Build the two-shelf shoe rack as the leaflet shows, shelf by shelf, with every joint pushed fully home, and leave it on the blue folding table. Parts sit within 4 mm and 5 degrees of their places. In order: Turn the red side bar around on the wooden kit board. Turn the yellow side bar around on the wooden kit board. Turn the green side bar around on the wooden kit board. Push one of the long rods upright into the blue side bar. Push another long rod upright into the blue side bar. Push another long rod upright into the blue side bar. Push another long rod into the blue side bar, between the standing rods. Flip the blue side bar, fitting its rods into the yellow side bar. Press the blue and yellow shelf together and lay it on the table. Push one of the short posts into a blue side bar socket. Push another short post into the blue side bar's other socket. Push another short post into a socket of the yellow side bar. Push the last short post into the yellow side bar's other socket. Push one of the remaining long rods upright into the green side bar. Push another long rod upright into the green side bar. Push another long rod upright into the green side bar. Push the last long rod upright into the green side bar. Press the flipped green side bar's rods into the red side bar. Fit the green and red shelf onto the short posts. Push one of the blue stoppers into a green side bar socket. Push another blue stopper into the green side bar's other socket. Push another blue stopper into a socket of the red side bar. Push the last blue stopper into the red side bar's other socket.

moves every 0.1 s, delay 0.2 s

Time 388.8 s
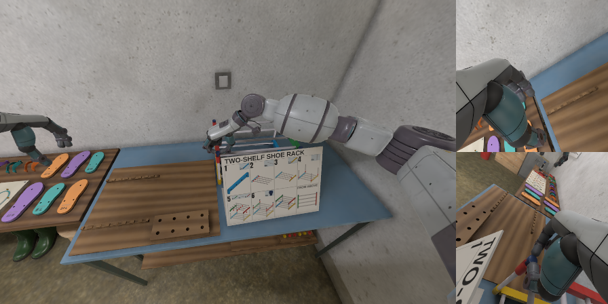C543 R489618374489599500401489497004t524541633i527575635m509555579e618568322 L356587346502600498513498401070t521487653i530397654m506397655e328542211 E493543

hold
hold
R500502500t501509496i502491496m500501502
R500504500t501510496m500500502
R500505500t500503499i500497499m500500501
R500504500t500499500i499501500m500499499
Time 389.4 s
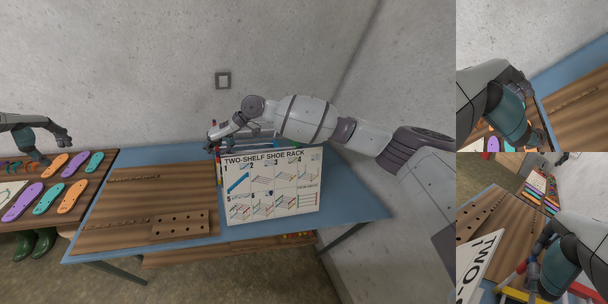C543 R489619374489599499401489497004t524541633i527574635m509555580e618569322 L356587346502600498513498401070t521487653i530397654m506397655e328542211 E493543

Ri499502500m500500498
Rt500498500
R501497500i500501500
R500495500t500496500i500503500
R500493500500500497500t500497500
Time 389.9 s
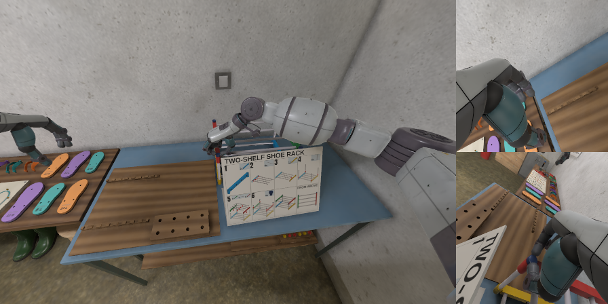C543 R489621374489599499401489497006t524539633i526577635m509555579e618569322 L356587346502600498513498401070t521487653i530397654m506397655e328542211 E493543

R499493499500500495500t500498500m500499505e495487507
R498495499500500493500m500499508
R498498500501500492500m500499510
R499500500m500500508
R500499500500500498500m500501506
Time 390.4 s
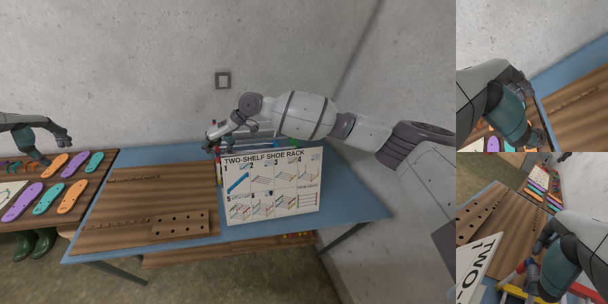C543 R489618374497600500400497497010t524536633i526579635m509554585e615564325 L356587346502600498513498401070t521487653i530397654m506397655e328542211 E493543

hold
Rt501502500i500499500
Rt500505500i500495500m500500501
hold
Ri500495500
